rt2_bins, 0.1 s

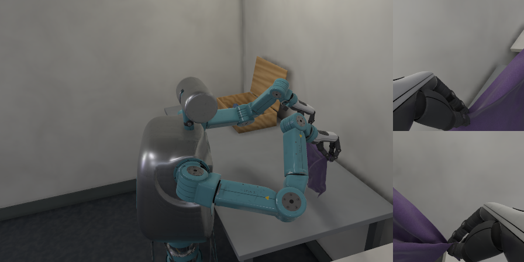R 597 -90 307, 27 1 -96, 96 5 27, 0, tips 14 42 124, 22 50 125, 2 46 125. L 596 153 307, 7 0 -100, -100 6 -7, 0, tips 15 -40 126, 21 -51 126, 2 -49 125. Base. Camera 89 -1090 963, 2 90 -44, 99 -6 -8

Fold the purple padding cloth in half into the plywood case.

0 127 127 128 128 120 127 255 128 128 128 128 128 128 128 128 128 128 129 128 127 126 130 255 128 128 128 128 128 128 128 128 128 128 128 128
